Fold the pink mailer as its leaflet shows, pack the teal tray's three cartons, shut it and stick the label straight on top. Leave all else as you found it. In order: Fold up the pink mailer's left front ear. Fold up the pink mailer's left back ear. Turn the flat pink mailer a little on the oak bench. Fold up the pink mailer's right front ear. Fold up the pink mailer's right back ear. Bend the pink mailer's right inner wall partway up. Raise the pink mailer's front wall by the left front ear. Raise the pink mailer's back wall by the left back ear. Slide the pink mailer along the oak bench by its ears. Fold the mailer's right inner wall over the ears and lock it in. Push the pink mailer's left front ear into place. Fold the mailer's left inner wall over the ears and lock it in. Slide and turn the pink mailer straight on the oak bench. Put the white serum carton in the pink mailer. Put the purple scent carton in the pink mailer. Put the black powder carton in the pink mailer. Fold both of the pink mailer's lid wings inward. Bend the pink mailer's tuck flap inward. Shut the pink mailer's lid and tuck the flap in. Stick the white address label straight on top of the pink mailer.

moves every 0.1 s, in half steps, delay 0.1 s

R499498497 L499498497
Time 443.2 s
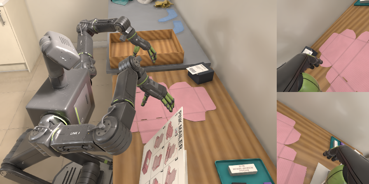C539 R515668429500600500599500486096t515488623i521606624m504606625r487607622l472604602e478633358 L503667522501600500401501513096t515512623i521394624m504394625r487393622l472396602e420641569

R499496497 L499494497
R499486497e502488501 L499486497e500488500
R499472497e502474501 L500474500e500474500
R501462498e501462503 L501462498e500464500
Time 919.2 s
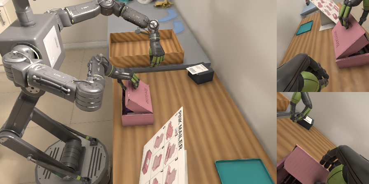C539 R485683483525597504595474516039t514519624i521574625m504573625r487569622l473571609e454630401 L516684534481598492464500593000t515456623i522446626m504450625r488449622l473447609e452612583

Rt500505499i501498500m500499500 L509512433502532489500
Rt500504499 L510514424503532488500m501500500
Rt500502500i500499500 L508518415504528490500
L505522413502520494500m501501500
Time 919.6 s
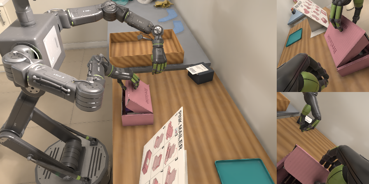C539 R485683483525597504595474516040t514519624i521574626m504573625r487569622l473571609e454630401 L519687519488599498486500599000t515456623i522446626m504450625r488449622l473447609e457616572

Rt500503500i500498500 L501524413500510496500
Rt500504499 L500524417
L502526418
Rm501500500 L500528422
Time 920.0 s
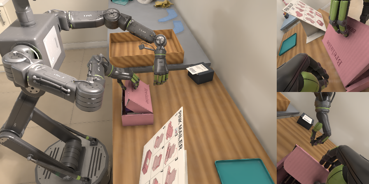C539 R485683483525597504595474516040t515518624i521574626m504573625r487569622l473571609e454630401 L520693501489599500493500600000t515456623i522446626m504451625r488449622l473447609e461621557

Rt500505500i500497499 L496534431i499502499
Rt500507499i500496499m500499499 L493542448
Rt500508499 L491548469
L489546484t500497500
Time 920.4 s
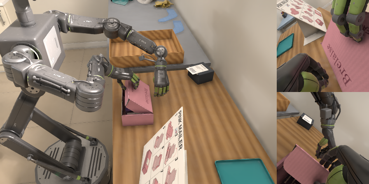C539 R485683483525597504595474516040t515518624i521574625m504573625r487569622l473571609e454630401 L519702487489599500493500600000t515457623i521446625m504451625r488449622l473447609e462629543

L481532493
L474514496
L483502501
hold
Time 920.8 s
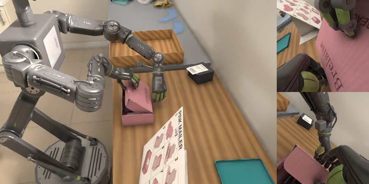C539 R485683483526597504595474516039t515519624i521574625m504573624r487569622l473571609e454630401 L515708485490599500493500600000t515456624i521446625m504450625r488449622l473447609e461633542

Lt500498499
hold
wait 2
L495498504
hold
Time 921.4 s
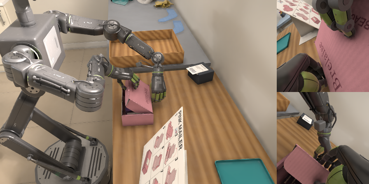C539 R485683483526597504595474516039t515519624i521574625m504573624r487569622l473571609e454630401 L515708485490599499493500600000t515456624i521446625m504450625r488449622l473447609e461632543

hold
hold
R492516497502498485500 Lt500497499i500503499
R487532494506498468500
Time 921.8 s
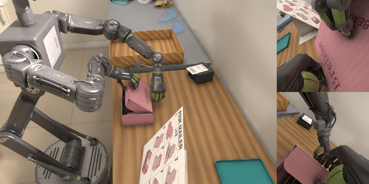C539 R485683483527596505595473516039t515519624i521574625m504573624r487569622l473571609e454630401 L515708485490599499493500600000t515456624i521446625m504450625r488449622l473447609e461632544

R485542493507498462500 L496498502
R487544494507500462500e486556503
R489544495507500462500i499498500m500499501e486554510 Li500504499
R489538498505500465500e486552510
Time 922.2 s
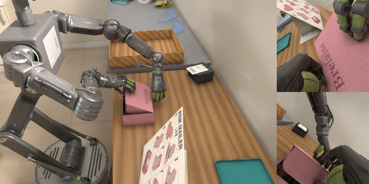C539 R482691482551585510584448516040t516517624i521572625m504572624r487568622l473571609e451641401 L516708486490600500492500600000t515456624i521445626m504450625r488449622l473447609e461632544

R494524498504500479500t498508499e489534510
hold
hold
R503500499499502497500
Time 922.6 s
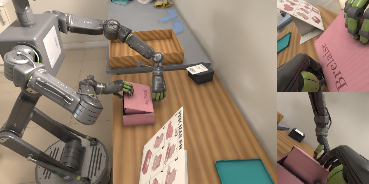C539 R481695482561578512577438515040t515517624i521572625m504572625r487569622l473571609e449648403 L516708486490600500492500600000t515456624i521445626m504450625r488449622l473447609e461632544

hold
hold
R506498494498500515500i500499500
R511498490494498529500
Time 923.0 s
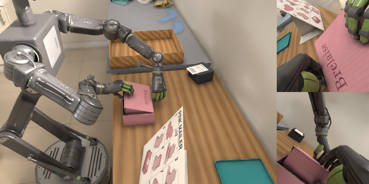C539 R481695482560579511578439515040t515517624i521573625m504572625r487569622l473571609e449648403 L516708486490600500492500600000t515456624i521445626m504450625r488449622l473447609e461632544

R509500489493498533500e506458480
R507502488492500535500e508456484
R505502492491500537500m500497499e506462490
R502506494491500537500t499509499m500497499e507466493
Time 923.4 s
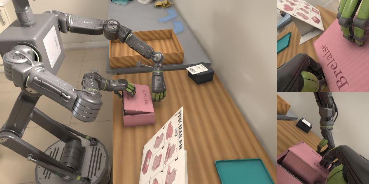C539 R481695480539592508590460518041t515517624i521572625m504574625r487568622l473571609e450641399 L516708486490599500492500600000t515456624i521445626m504450625r488449622l473447609e461632544

R500506496491500537500t500510499i500498500m500498500
R499506497493502538500
R499506497493502538500t501512499i500496499
R499506497490500539500t501513498m500496499
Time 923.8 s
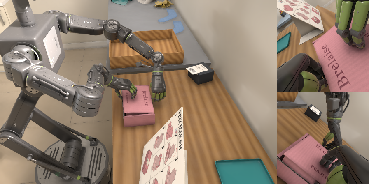C539 R480696480513599503597486520044t515515625i521574626m504575625r488568622l473571609e452634399 L515708486490599499492500600000t515456624i521445626m504450625r488449622l473447609e461632544

R500510500491500537500t500514498i500495499e512472515
R501510503494500532500t500507499m500497500r500499500l500498500
R496506502495500518500t499495501i500503501m500502501r500506500l500505500
R496500502498500506500r500506500
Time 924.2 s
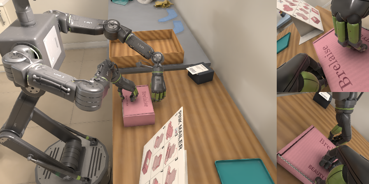C539 R480699480489599498597511520028t516527623i521570625m504571625r488568622l473570609e454629401 L515708486490599499493500600000t515456624i521446626m504450625r488449622l473447609e461632544

Ri500504501
Ri500504500 Lt500498499
hold
Ri500504501
R499498502i500504501
R500500504 L497498501
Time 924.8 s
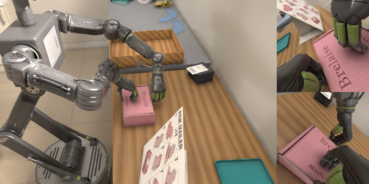C539 R480699480488599498597512520037t515521624i521573625m504573625r487574622l473576609e454629401 L515708486490599500493500600000t515456623i521446625m504450625r488449622l473447609e461632544

L499498502
hold
hold
R499508502
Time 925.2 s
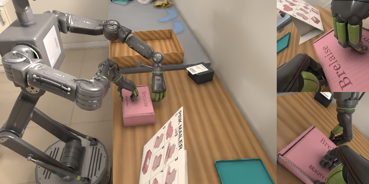C539 R480698480488599498597512520037t515521624i521573625m504573625r487574622l473576609e454629402 L515708486490599500493500600000t515456623i521446625m504450625r488449622l473447609e461632544

R499512502
R496512502i501505501 L497498501
Ri501506501
hold
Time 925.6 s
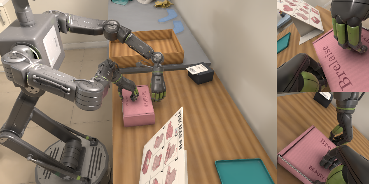C539 R480699480489599498597511520036t515521624i520571625m504572625r487574622l473576609e454629402 L515708486490599500493500600000t515456623i521446625m504450625r488449622l473447609e461632544

Ri501507501m500502500
R494508501t500497500i501511501m500505500r500503500l500503500 L501494503m500500499
R496492500i501512501m500506500 L510480511500492500500t500502500i500499500m499496500r500496500l499496501
R498472496499496502500i502512501m500506501 L520460520500486500500t499511501i500492500m500491501r500488500l499491501
R505454484498486499500i501505500m500501500 L519440531t500516501i500486501m500486501r500484500l499487500
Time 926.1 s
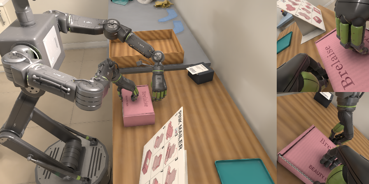C539 R480698480489599498597512520045t515518624i521580626m504577625r487576622l473578609e454629402 L517705487490599499489500599000t515458623i521445625m504448625r488447622l472445610e461631544

R508448469499474497500i500496500m500499500 L509428539t500514501i500488500m500487500r500489500l500490499
R511458464502466497500i499494500m500498500 L499436558m500491499r500494500l501493499
R513470468502462497500i499495500e473470452 L493450578l501495500
R515480476502462497500 L492462595498498499500
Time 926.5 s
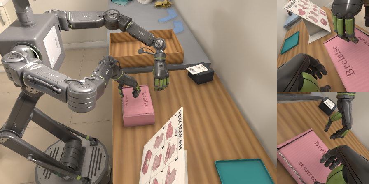C539 R482688473491600496591509540044t515518624i521578626m504577625r487577622l473579609e450623393 L519692497490599499487500599025t515473625i521433625m504434625r487433622l472432609e462622554

R516486482502464497500 L492470599498494499500
R517490485504464498500 L499472592495484497500
R517494485504464498500 L504478580493476493500
R517496485502464497500 L507482564495470490500
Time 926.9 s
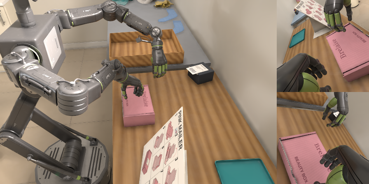C539 R486686469494600497577506564044t515518624i521577626m504576625r487577622l473579609e445619386 L519686518493600495478503598026t515473625i521432625m504433625r487433622l473430609e457616572

R515498484501462498500 L507486549495466490500
R514500485503462499500e498494496 L507488538493466489500e474482545
R515498488504464498500 L508490533491468487500e475484539
R516498489502464497500 L510490530491468487500
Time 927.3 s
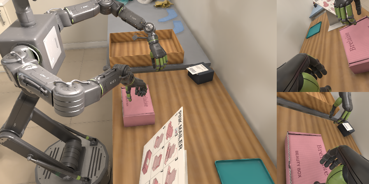C539 R490686466497600497556504583044t515518624i521577626m504576625r487577622l473579609e443618383 L522683528503599490455511589026t515473625i521432625m504433625r487432622l473430609e450611586

R515500488501462498500 L508496529493466489500
R515498488503462499500 L508492524493466489500
R516498486504462498500 L508492524493468489500
R516498486502462497500 L509494523493468489500
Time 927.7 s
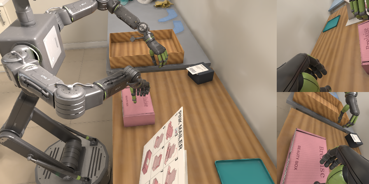C539 R494686464498600499531502595044t515518624i521577626m504576625r487577622l473579609e444621383 L525682534515598486436521574026t515473625i521432625m504433625r487432622l473430609e445607593

R515498488502464497500 L509494523493466489500
R509498494503478499500 L508494521493466489500
R502498497501492498500 L508492521493468489500
L508492524493468489500e500482493
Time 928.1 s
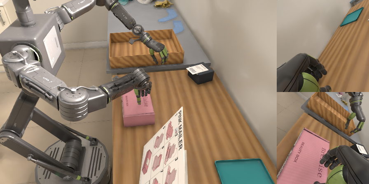C539 R497686462500600501511499599044t515518624i521577626m504576625r487577622l473579609e445625386 L528681539527595486422531554026t515473625i521432625m504433625r487432622l473430609e443601593

L508492524493466489500e498492499
L510494525493466489500e500500500
L510494525493468489500e503506499
L510496525493468489500e503514502
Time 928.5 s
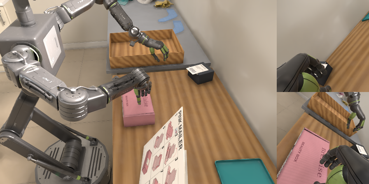C539 R497686462501600500511500599044t515518624i521577626m504576625r487577622l473579609e445625385 L531680545539591488414541531026t515473625i521432625m504433625r487432622l473430609e442598593

L509494523495470490500e502518504
L505494515497480493500
hold
hold
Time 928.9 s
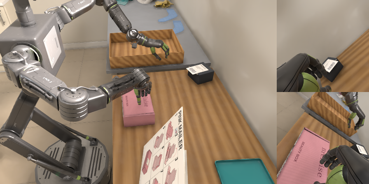C539 R497686462500600500511500599044t515518624i521577626m504576625r487577622l473579609e445625385 L533679549546588492413547514026t515473625i521432625m504433625r487432622l473430609e442601594

hold
hold
L498498499
L499498497
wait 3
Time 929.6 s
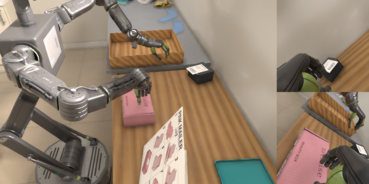C539 R497686462501600500511500599044t515518624i521577626m504576625r487577622l473579609e445625385 L533679548546588492413547514026t515473625i521432625m504433625r487432622l473430609e442601593

B501500495
B502500481
B503500463
B505500451
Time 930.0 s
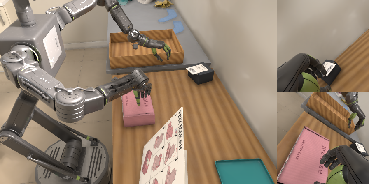C539 R497686457501600500515500599044t515518624i521577626m504576625r487577622l473579609e443625384 L536679543546588490413547518026t515473625i521432625m504433625r487432622l473430609e445601592

L498498496 B505500450
B504500460
B502500477
hold
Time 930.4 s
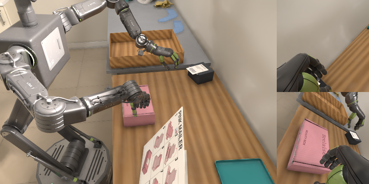C539 R493686440500600500528500596044t515518624i521577626m504576625r487577622l473579609e429625375 L543679519544589485416546529026t515473625i521432625m504433625r487432622l473430609e461601581

hold
hold
hold
hold
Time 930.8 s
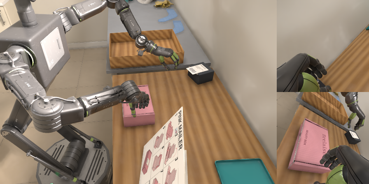C539 R493686440501600500528500596044t515518624i521577626m504576625r487577622l473579609e428625374 L543679520544588484417547529026t515473625i521432625m504433625r487432622l473430609e462601580

hold
hold
hold
hold
hold
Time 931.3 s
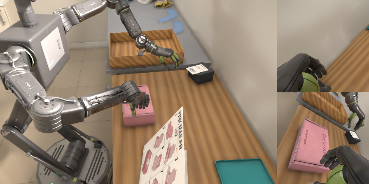C539 R493686440501600500528500596044t515518624i521577626m504576625r487577622l473579609e428625374 L543679519544588485417547529026t515473625i521432625m504433625r487432622l473430609e462601580

L498498499e498510506
Le494528520
Le490542531
Le492550528
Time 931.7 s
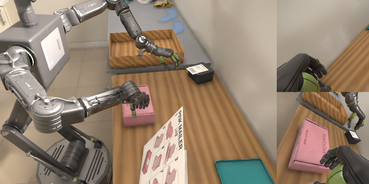C539 R493686440501600500528500596044t515518624i521577626m504576625r487577622l473579609e428625374 L543679519544588485416547529026t515473625i521432625m504433625r487432622l473430609e461604582

Le492550524
Le492548521
Le491548518
L497498498e490546515
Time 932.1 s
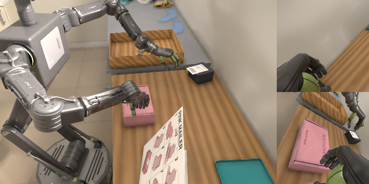C539 R493686440501600500528500596044t515518624i521577626m504576625r487577622l473579609e428625374 L543679519544589485416547529026t515473625i521432625m504433625r487432622l473430609e459614588

Re502508501 Le490548512
L497494498e487548513
Le491542506
Le490546505
